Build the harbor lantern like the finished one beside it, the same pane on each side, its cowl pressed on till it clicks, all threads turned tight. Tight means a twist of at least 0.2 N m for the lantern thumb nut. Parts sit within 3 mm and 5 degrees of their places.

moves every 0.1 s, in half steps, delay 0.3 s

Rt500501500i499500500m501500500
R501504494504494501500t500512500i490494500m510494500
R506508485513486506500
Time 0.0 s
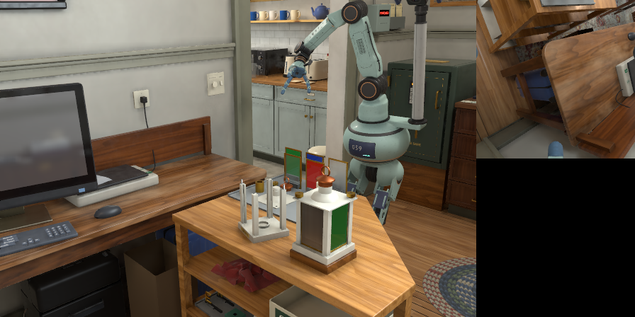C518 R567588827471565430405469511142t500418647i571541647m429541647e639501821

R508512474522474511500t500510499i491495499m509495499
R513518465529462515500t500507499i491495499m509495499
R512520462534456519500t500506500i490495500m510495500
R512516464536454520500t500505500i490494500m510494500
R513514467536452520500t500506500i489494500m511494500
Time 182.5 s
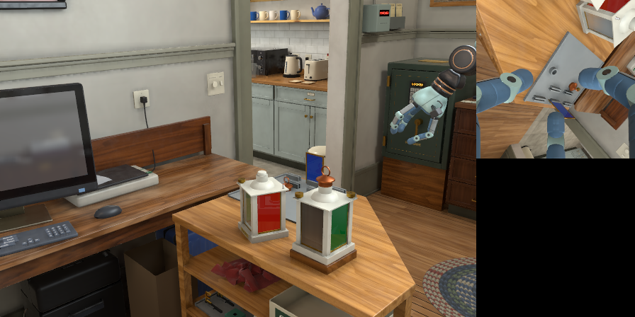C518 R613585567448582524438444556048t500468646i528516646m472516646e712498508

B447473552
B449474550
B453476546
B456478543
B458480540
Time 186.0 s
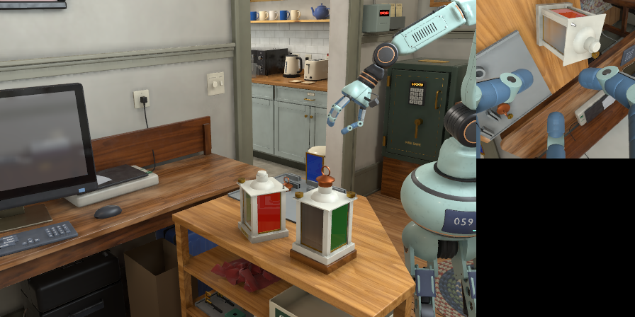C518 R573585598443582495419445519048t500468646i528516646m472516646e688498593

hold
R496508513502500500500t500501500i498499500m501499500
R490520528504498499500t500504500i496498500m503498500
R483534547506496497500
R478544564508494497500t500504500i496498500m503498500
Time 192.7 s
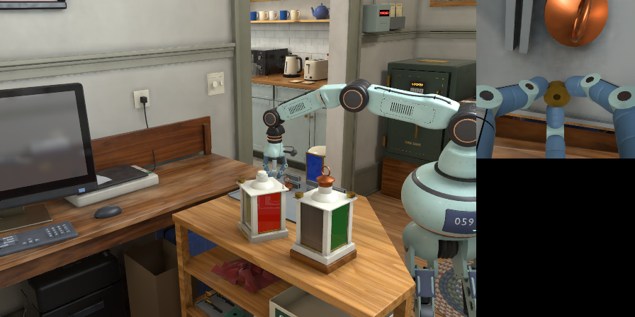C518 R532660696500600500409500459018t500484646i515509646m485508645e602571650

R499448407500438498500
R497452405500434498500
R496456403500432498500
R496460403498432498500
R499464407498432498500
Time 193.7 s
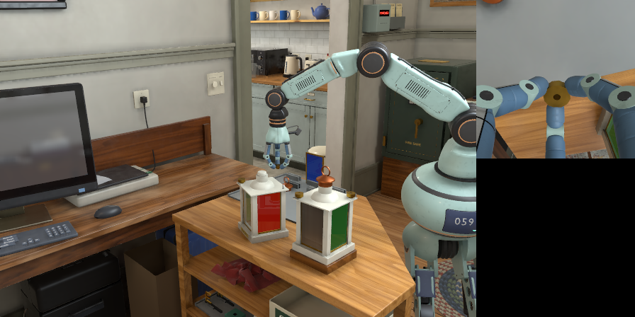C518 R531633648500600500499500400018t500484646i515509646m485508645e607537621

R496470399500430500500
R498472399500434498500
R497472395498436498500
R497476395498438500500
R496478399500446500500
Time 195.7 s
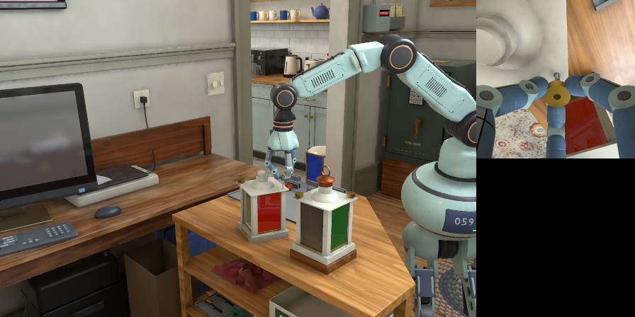C518 R529623586500600500597500474018t500484646i516509646m486509646e611532590

R500512500
R500510500
hold
hold
R500500500
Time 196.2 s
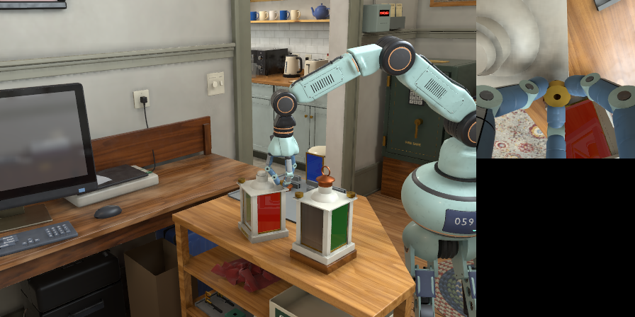C518 R529627586500600500597500474018t500484646i516509646m486509646e610533590

hold
Rt501512494i484491491m513493493
R500506500t501511495i485492492m511494494
R500510500t501510496i486492493m511494495
Rt501509496i487492493m510495495
R502502500500508500500i488492493
R502504500500546500500t501509496
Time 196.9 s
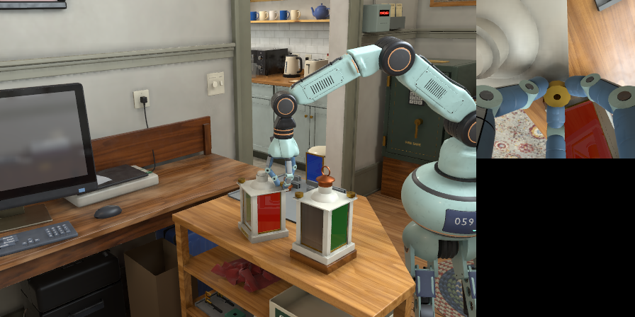C518 R529628586500600500597500474018t500484646i515510646m485509646e610533590

R500502500500586500500t501509496i488493494m509496496
R500502500500606500500t501509496
R502504500498612500500t501509496
R502502498498610500500t501508496
R500502498500612500500t501508496
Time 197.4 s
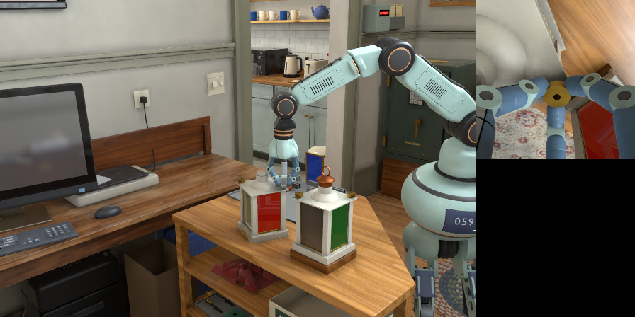C518 R529628586500600500570500428019t500484646i516509646m485509646e610533590

R500504498500612500500
R500502498500608500500
R500502498498610500500
R500504498498610500500
R500502498500610500500
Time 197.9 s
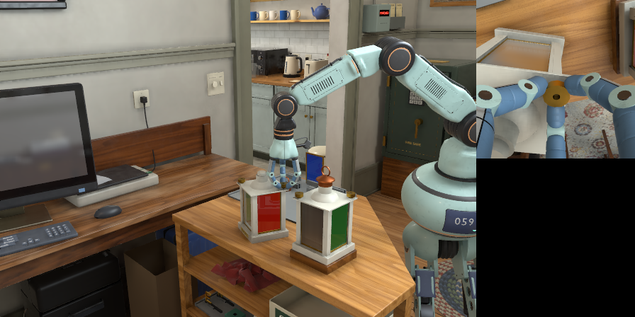C518 R530628586500600500475500403019t500483646i516509646m485509646e610533590

R500502498500612500500
R500502498500612500500
R500502498498610500500
R498504498500610502500
R498502498500608502500
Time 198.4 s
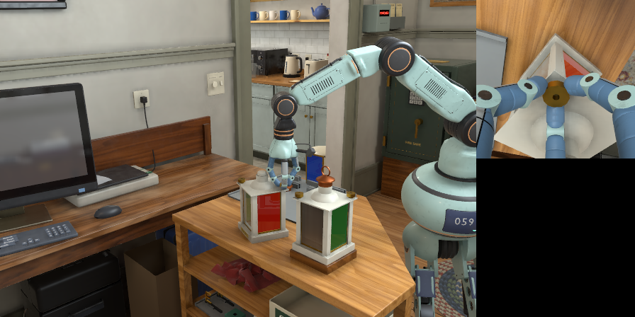C518 R530628586500600500408500462019t500483646i515509646m485508646e610533590

R498502498500610500500
R498502498498610500500
R498502498500610502500
R498502500500610502500
R498502500500610500500
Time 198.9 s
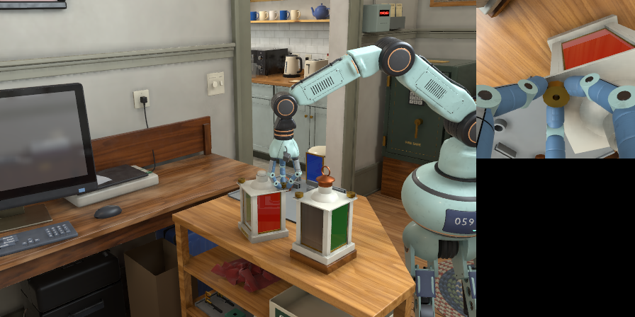C518 R530629586500600500420500560019t500483646i515509646m485508646e610533590

R498502500500610500500
R498502500500610502500
R498502500500612502500
R498502500500608500500
R498502500500610500500t501507497i492495496m506497497
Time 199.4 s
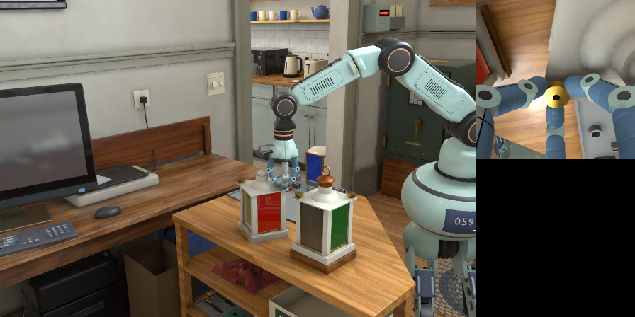C518 R530629585500600500520500598019t500483646i515509646m485509646e610533590

R500502500500612502500t500502499i497498499m502499499
R500502500500604502500t500499500i501500500m499500500
R500502500500564500500t500497500i502501500m497501500
R500502500500516500500t500495500i504503500m496502500
R500502500500462500500t500494500i505503500m495503500
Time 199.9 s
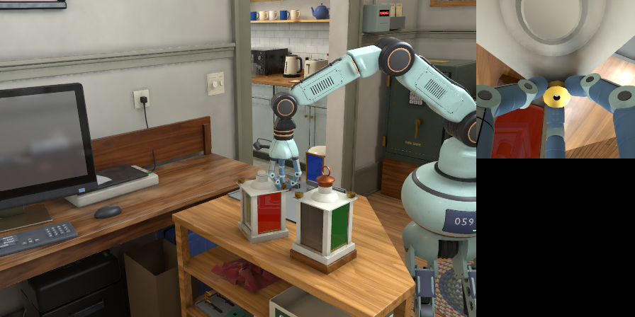C518 R530629585500600500593500536021t500482646i516509647m484509646e610533590

R500500500500418500500
R500498500500400500500i502501500
R500498500500396500500
R500500500500396498500
R500500500500394498500
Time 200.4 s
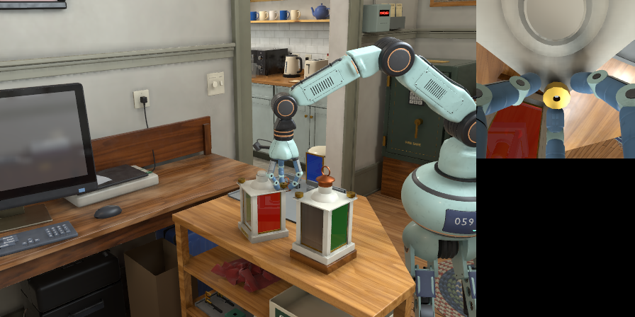C518 R530629585500600500578500562033t500476646i521512647m479512646e610534590

R500500500500394500500
R500498500500396500500
R500498500500398500500
R500500502500396500500
R500500502500396500500
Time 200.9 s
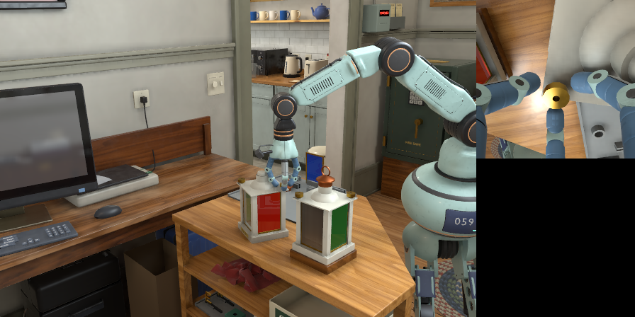C518 R530629585500600500483500598034t500475646i521512646m478512646e610533590

R500500500500396500500
R500500500500396500500
R500500500500396498500
R500500500502394498500
R500500500500396500500
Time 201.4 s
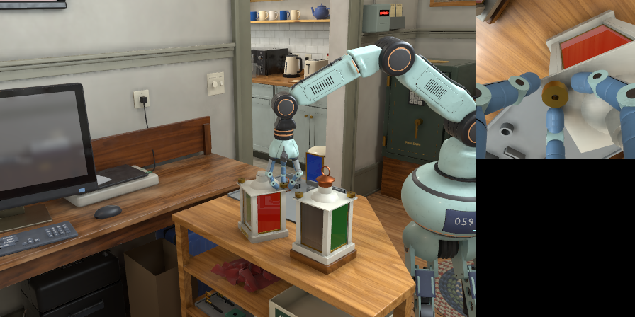C518 R530629586499600500414500550034t500475646i521512646m478512646e610533590

R500500500500396500500
R500498500500396500500
R500500500500394500500
R500500500500396500500
R500500500502394500500
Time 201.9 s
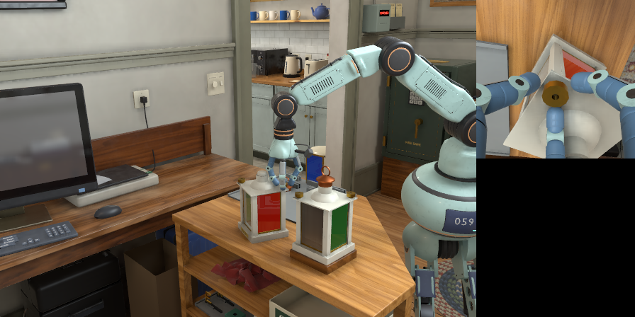C518 R530628586500600500415500448034t500475646i521512646m478512646e610533590

R500498500502396500500
R502500500500396500500
R502500500500396498500
R500500500500394498500
R500500500500396500500
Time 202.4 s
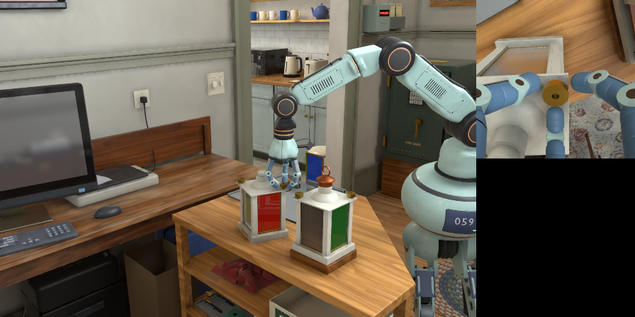C518 R530628586500600500495500400034t500475646i521512646m478512646e610533590

R500500500500398500500
R500498500500396500500t500505500i496498500m503498500
R500498500500396500500
R500500500500402500500t500505500i496498500m503498500
R500500500500438500500t500504500i496497500m504498500
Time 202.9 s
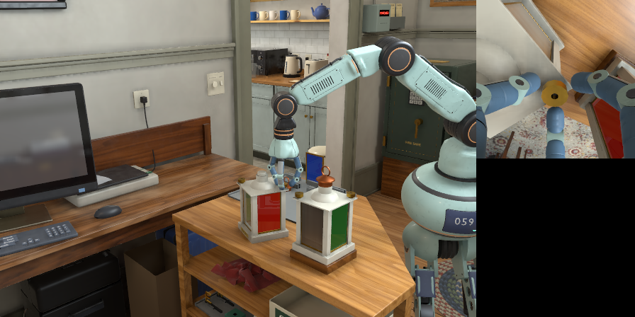C518 R530628585500600500580500440032t500476646i521512647m479512646e610533590

Ri497498500
Rt500499500m504498500
R500500500500500500500t500503499i496498498m502499499
Rt500507497i493496496m506497497
Rt500508496i491495495m507496496
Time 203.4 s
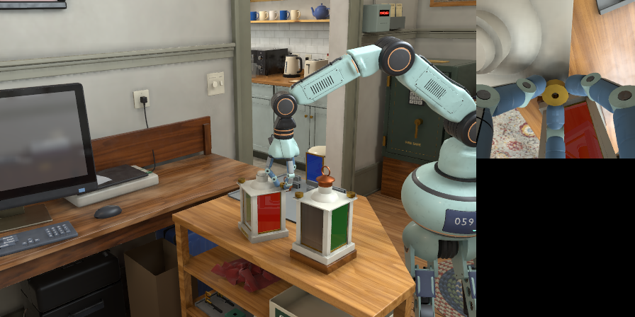C518 R530628586500600500598500482021t500481647i516509647m484509646e610533590

R500500500500508500500
R500500500500544500500t500507497i492494496
R500498500500582500500
R500498500500600502500m506495496
R500500500500604502500t500508497i491495495m507494496
R500500500500604500500
R500498500500604500500
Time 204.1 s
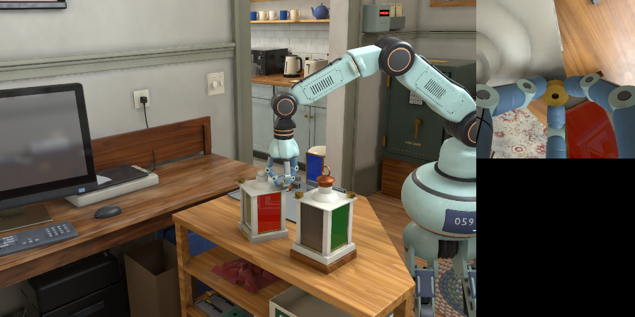C518 R530628586500600500588500453020t500482646i515509646m485509646e610533590

R500498500500606500500
R500498500500606500500
R500500500500606500500
R500500500500606500500
R502498500500604500500
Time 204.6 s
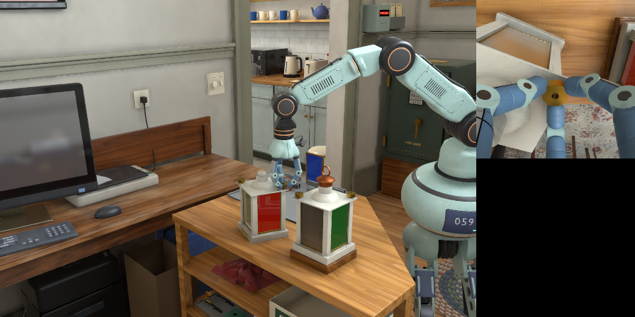C518 R530628585500600500511500401019t500482646i515509646m484509645e610533590

R502498500500606502500
R500500500500604502500
R500498500498604500500
R500498500498606500500
R502500500500604500500i492493496
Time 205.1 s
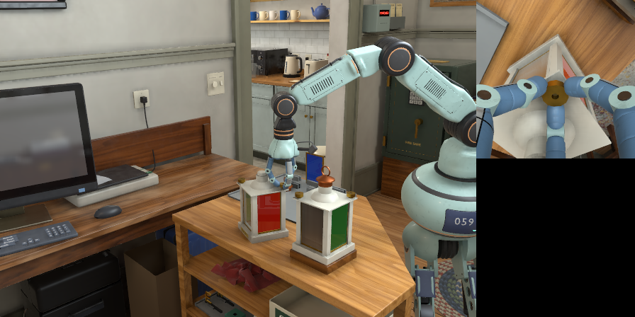C518 R530628585500600501423500436019t500483646i515509646m484509645e610533590

R502498500500602500500
R502500500500604500500
R500500500500604502500
R500498500500606502500
R502498500500604500500
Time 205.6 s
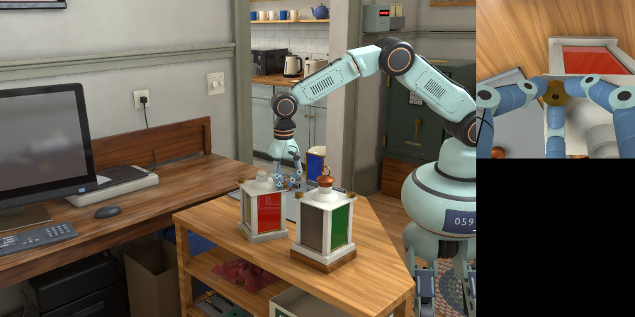C518 R530628586500600500404500527019t500483646i515509646m484509646e610533590

R500500500500604500500
R500500500500604500500
R502498500500604502500
R500500500500606502500i491494495m506493496
R500500500500602500500
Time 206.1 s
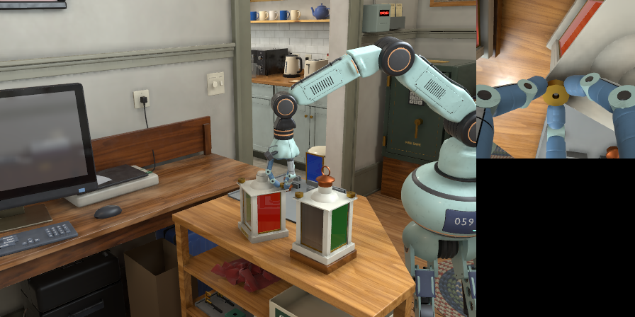C518 R530628586500600500469500595019t500483646i515509646m485509645e610533590

R500500500500604500500
R500500500500606500500t500506497i493496496m505495497
R500498500500606500500t500502499i498499499m502498499
R500500500500596502500t500499500i501500500m499501500
R500500500500562502500t500497500i503502500m497502500
